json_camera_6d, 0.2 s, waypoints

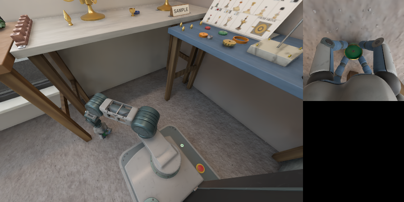R -429 295 975, 0 64 77, -99 11 -9, 50, tips 0 -35 157, 34 0 157, 0 34 157, -35 0 157. Base. Head -33 51. Camera 979, 0 -63 -77
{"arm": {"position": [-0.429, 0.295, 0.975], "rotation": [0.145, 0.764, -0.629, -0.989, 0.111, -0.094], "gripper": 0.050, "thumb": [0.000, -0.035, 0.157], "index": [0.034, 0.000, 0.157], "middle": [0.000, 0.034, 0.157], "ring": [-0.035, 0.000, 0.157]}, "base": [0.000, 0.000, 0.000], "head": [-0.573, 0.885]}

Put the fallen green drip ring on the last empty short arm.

{"arm": {"position": [-0.429, 0.294, 0.974], "rotation": [0.145, 0.763, -0.629, -0.989, 0.111, -0.094], "gripper": 0.035, "thumb": [0.000, -0.023, 0.152], "index": [0.015, 0.000, 0.150], "middle": [0.000, 0.015, 0.150], "ring": [-0.016, 0.000, 0.150]}, "base": [0.000, 0.000, 0.000], "head": [-0.572, 0.885]}
